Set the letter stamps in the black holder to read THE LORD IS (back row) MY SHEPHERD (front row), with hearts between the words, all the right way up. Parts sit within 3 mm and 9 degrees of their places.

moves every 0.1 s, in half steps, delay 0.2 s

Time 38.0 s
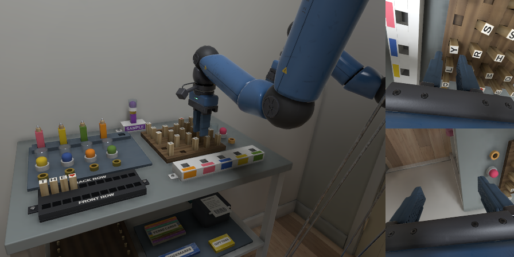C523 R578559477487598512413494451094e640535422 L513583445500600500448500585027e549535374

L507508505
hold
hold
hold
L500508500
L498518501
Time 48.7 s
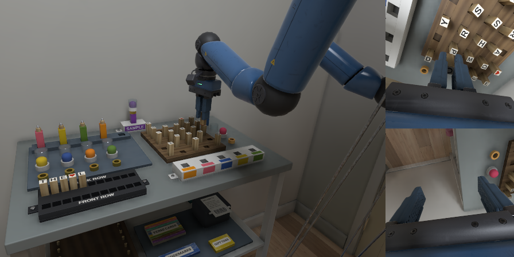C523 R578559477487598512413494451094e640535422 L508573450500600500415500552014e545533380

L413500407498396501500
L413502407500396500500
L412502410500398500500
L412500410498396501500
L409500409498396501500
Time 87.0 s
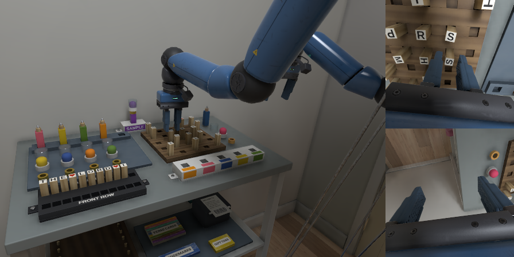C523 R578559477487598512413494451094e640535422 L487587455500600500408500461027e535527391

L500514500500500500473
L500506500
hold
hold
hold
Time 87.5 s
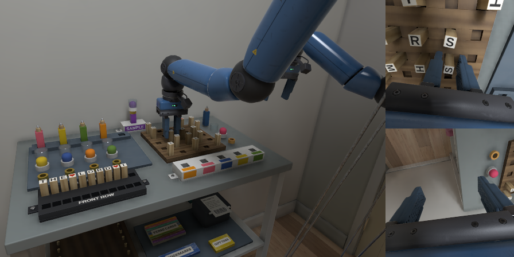C523 R578559477487598512413494451094e640535422 L487592455500600500408500462027e534527391

hold
L500498500
L502488499
L501474497500498500500
L499452494500490500500
L495436480500476500500
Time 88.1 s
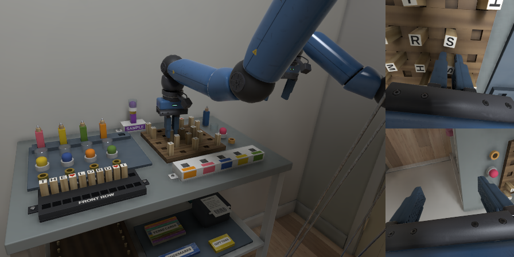C523 R578559477487598512413494451094e640535422 L487590455500600500408500461014e535527390

L484442445500452500500
L472460409500428500500
L464480388499410498500
L459494379499400498500
L458500378497398499500
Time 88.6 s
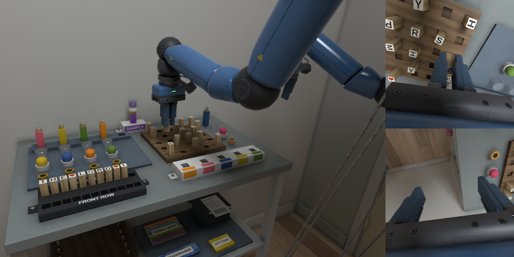C523 R578559477487598511413494451094e640535422 L484578444499600501427500432014e536530384

L459502379498398501500
L460506386498402501500
L461514396500412500500
L471532425500432500500
L482548455498454501500
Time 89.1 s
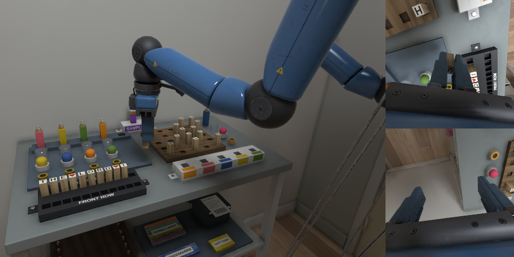C523 R578559477487598512413494451094e640535422 L473577412500600500512500401014e539534370

L489544479498476501500
L495528494
L498514501
hold
L500498500500500500500
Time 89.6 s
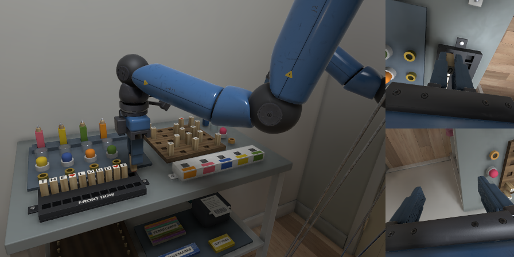C523 R578559477487598512413494451094e640535422 L468587400500600500549500413014e540534366

hold
hold
L496502497
L494504496
L495508498
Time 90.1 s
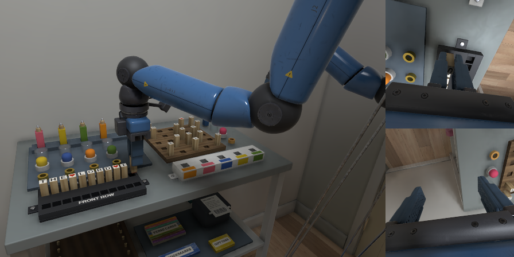C523 R578559477487598512413494451094e640535422 L468587400500600500549500413014e540534366

L499510498
L502510499
L500510500
L500512500
L500512500
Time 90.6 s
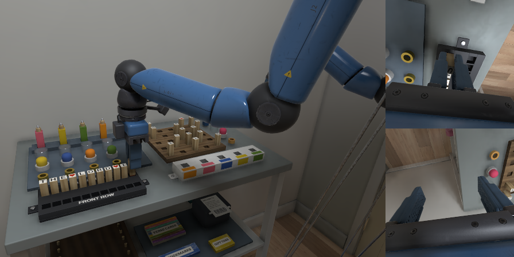C523 R578559477487598512413494451094e640535422 L467590400500600500548500413014e540534366

L502508499
L500504500500500500513
L500502500
L500502500
hold
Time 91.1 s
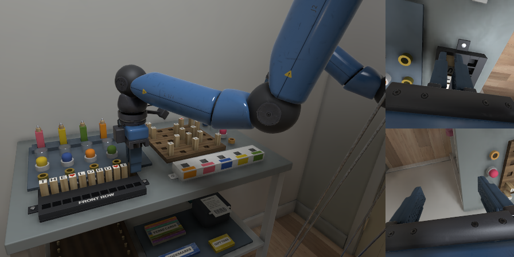C523 R578559477487598512413494451094e640535422 L467592400500600500548500413014e540534366

hold
hold
hold
hold
hold
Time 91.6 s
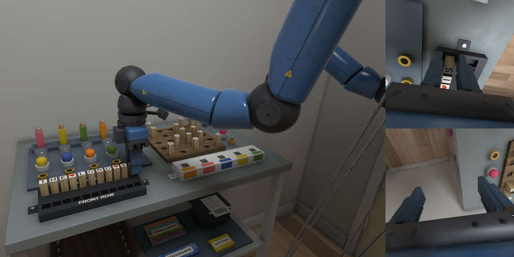C523 R578559477487598512413494451094e640535422 L467593400500600500548500413027e540534366

L500488500
L501476502
L507460514500502500500
L518450531500508500500
L535460561500520500500
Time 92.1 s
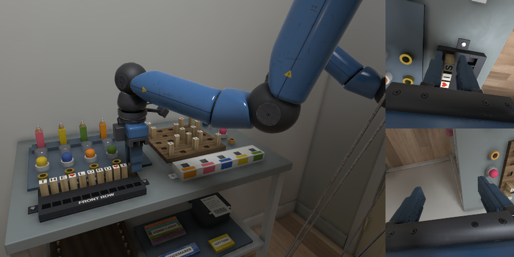C523 R578559477487598512413494451094e640535422 L467590400500600500548500413027e540534366

L549480589500534500500
L558492605500548500500
L559498609500558500500
L559500609500562500500
L560500611502564499500
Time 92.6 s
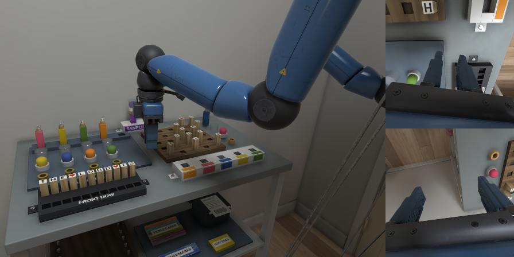C523 R578559477487598512413494451094e640535422 L479582421499600500520500402027e541534373

L562500610501564497500
L559500609500564500500
L558500605500564500500
L554502598502562499500
L543504581502556499500
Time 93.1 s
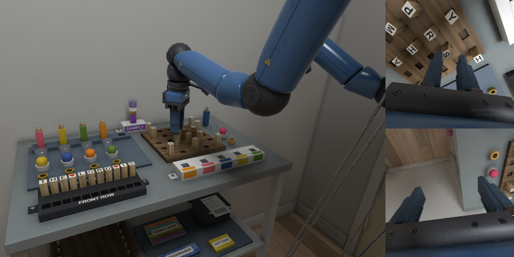C523 R578559477487598512413494451094e640535422 L494582448499600499466499406027e540531384

L534506563502548499500
L522508540502534499500
L510510520500520500500
L504506507
L501500502502502499500
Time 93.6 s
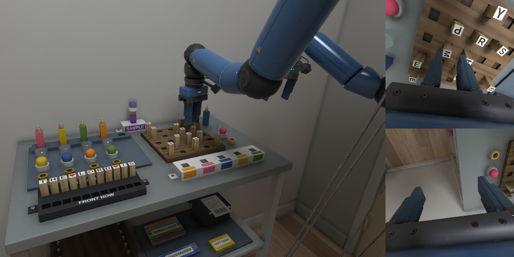C523 R578559477487598512413494451094e640535422 L505584469500600500426500432027e540526396

hold
L499500498
L499502498
L500508500
L500518500
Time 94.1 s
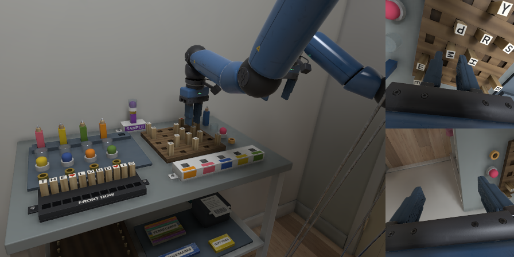C523 R578559477487598512413494451094e640535422 L505585469500600500424500435027e540525397

L500526500
L500530500500502500500
L500524500
L500514500500500500473
L500506500
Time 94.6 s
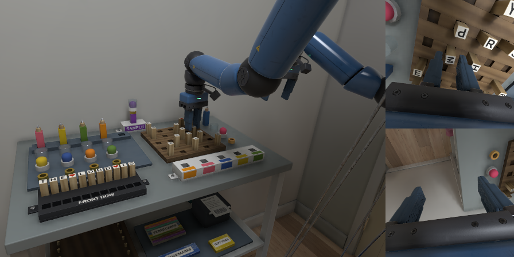C523 R578559477487598512413494451094e640535422 L505590469500600500423500436027e539525397

hold
hold
hold
hold
hold
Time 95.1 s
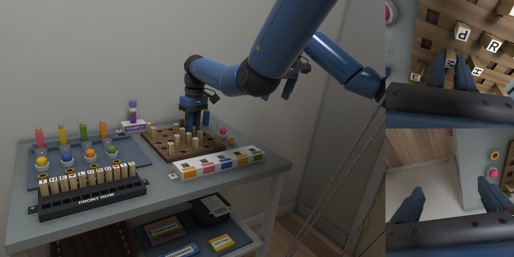C523 R578559477487598512413494451094e640535422 L505592469500600500423500436015e539525398

L502490499
L501474497
L499452498500504500500
L495434494500510500500
L479426472500520500500
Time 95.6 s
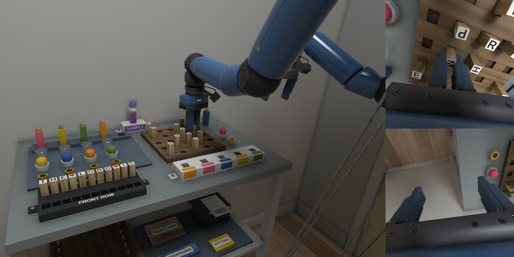C523 R578559477487598512413494451094e640535422 L505588469500600500423500436014e540526397

L462432447498530501500
L443460423498538501500
L431488407500544500500
L426500398499546498500
L426500398498546501500
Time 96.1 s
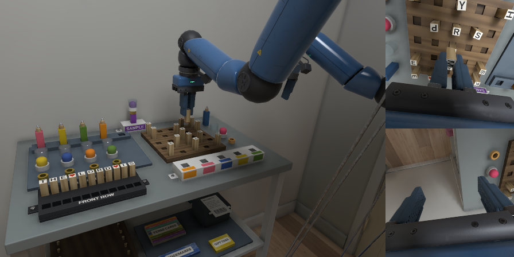C523 R578559477487598512413494451094e640535422 L497573459499600500411500454014e538528391

L425500401498546501500
L425500401498546501500
L427500400498544501500
L426502398498544501500
L425500399498546501500
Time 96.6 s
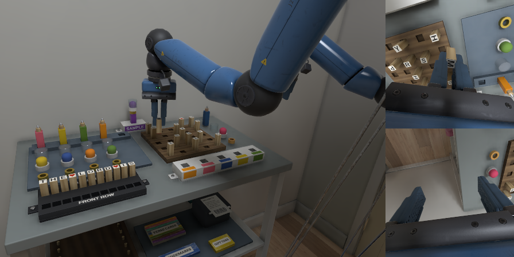C523 R578559477487598512413494451094e640535422 L477573432500600500400500497014e535531379

L425500399499546503500
L425500399501544502500
L426500398500544500500
L426500398498546501500
L425498399499546503500
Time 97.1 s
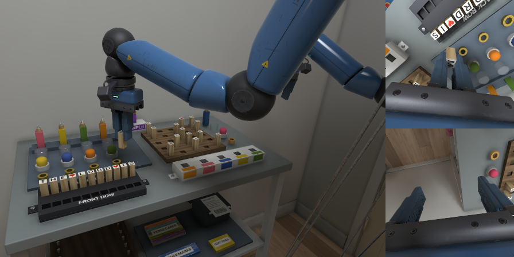C523 R578559477487598512413494451094e640535422 L457573404500600501408500538014e528530371

L425498399498544501500
L425502399498544501500
L432516409499544503500
L443532423499540503500
L465548453498530501500
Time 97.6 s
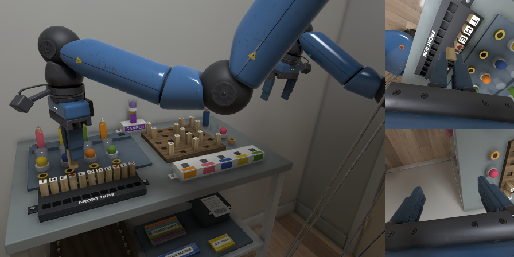C523 R578559477487598512413494451094e640535422 L437573376501600500432500573014e515525364

L486558480498518501500
L496548496501510502500
L500528500501504502500
L501512502
hold
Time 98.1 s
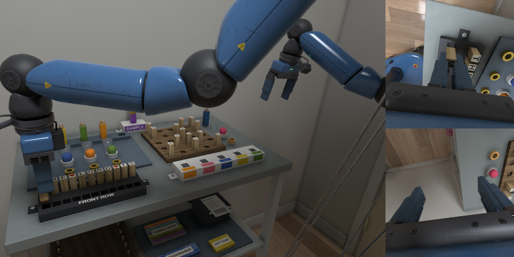C523 R578559477487598512413494451094e640535422 L428586365500600500451500587014e508521361

hold
hold
L500502500
L500504500
L502506499
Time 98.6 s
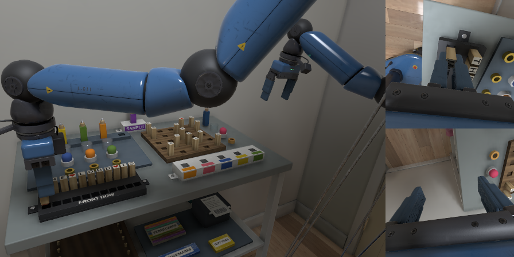C523 R578559477487598512413494451094e640535422 L428587365500600500451500587014e508521361

L502510499
L500512500
L500510500
L500510500
L500510500
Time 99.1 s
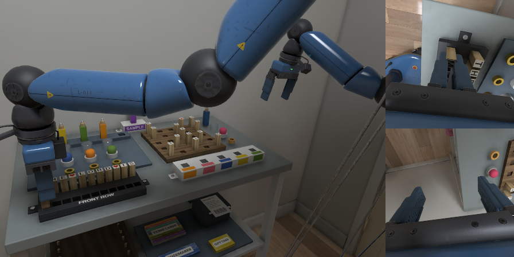C523 R578559477487598512413494451094e640535422 L428590365500600500451500587014e508521361

L500508500
L500506500500500500513
L500504500
hold
hold
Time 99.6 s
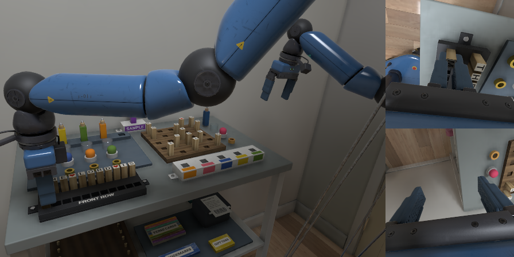C523 R578559477487598512413494451094e640535422 L428592365500600500451500587014e508521361

hold
hold
hold
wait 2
L500490500
L504476503
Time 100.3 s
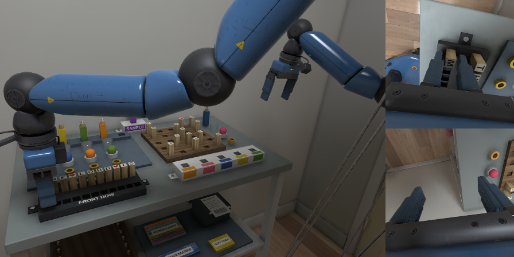C523 R578559477487598512413494451094e640535422 L428592365500600500451500587027e508521361

L513458512
L529450526
L553462552500498500500
L575482574
L589494587499496498500
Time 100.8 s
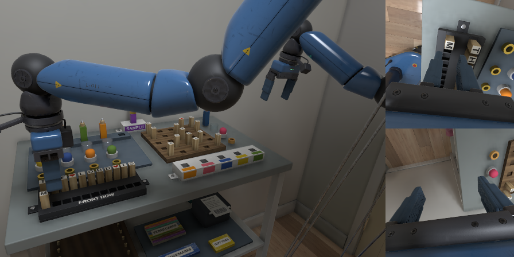C523 R578559477487598512413494451094e640535422 L433583369499600500451499587027e511523362

L592498590499494498500
L594502589
L592502590502496499500
L592502590502494499500
L592502590502494499500
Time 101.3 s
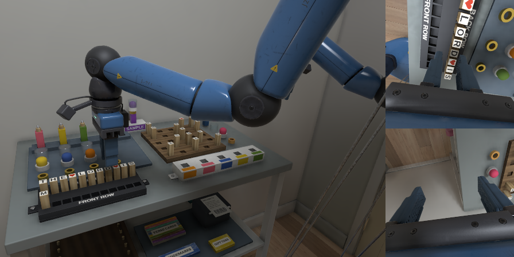C523 R578559477487598512413494451094e640535422 L459582395499600500448500585027e534533367

L592502590501494497500
L593500592
L592500593500496500500
L591502591500494500500
L589502587502494499500
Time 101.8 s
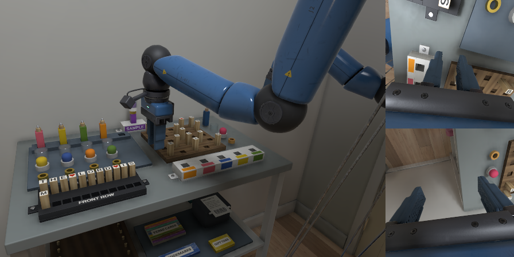C523 R578559477487598512413494451094e640535422 L482582417499600500444500583027e544535369

L583502581502496499500
L570504568501496497500
L554508553501496497500
L533512535
L518512518502498499500
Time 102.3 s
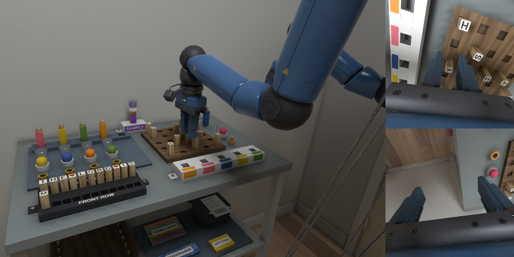C523 R578559477487598512413494451094e640535422 L503583438500600499440500580027e548535373

L506506508
L501502502500500500500
L500500500
hold
hold
L500508500
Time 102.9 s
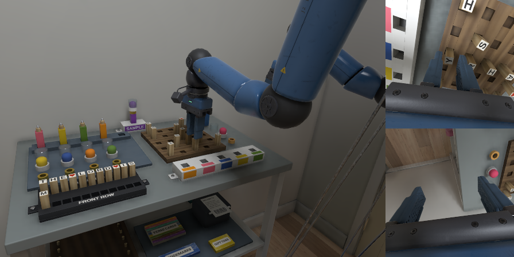C523 R578559477487598512413494451094e640535422 L507585442500600500439500579027e548534374

L500518500
L500526500500498500500
L499530498
L499524498
L500516500500500500473
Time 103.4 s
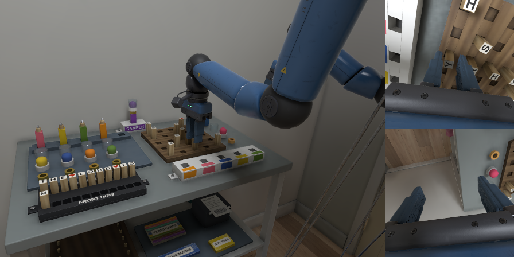C523 R578559477487598512413494451094e640535422 L507589442500600500439500579027e548534374

hold
hold
hold
hold
hold
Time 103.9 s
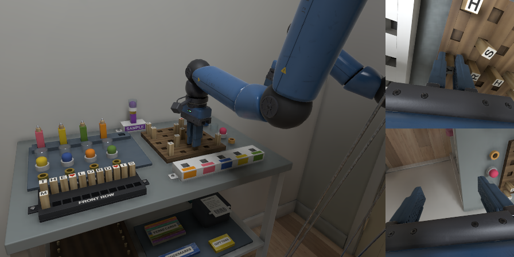C523 R578559477487598512413494451094e640535422 L507592442500600500439500579015e548534374

L500498500
L500488500
L499474498
L496452493500490500500
L487436484500474500500
L460442455500448500500
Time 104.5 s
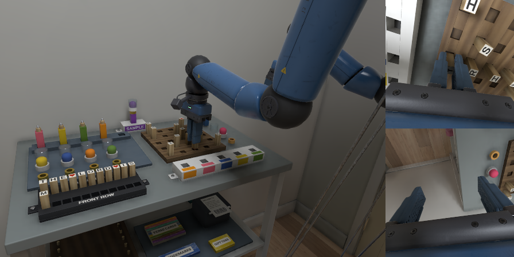C523 R578559477487598512413494451094e640535422 L506588442500600500438500578014e548534374

L431460425500424500500
L416482408500408500500
L411494404500398500500
L410500402498392501500
L410500402498390501500
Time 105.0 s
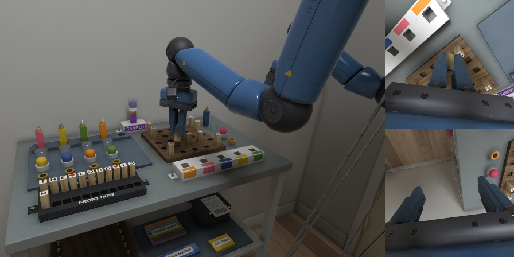C523 R578559477487598512413494451094e640535422 L489577422500600501401500516014e546535369

L409500405498392501500
L408500407500392500500
L407500408500392500500
L407500408498392501500
L406500406498392501500
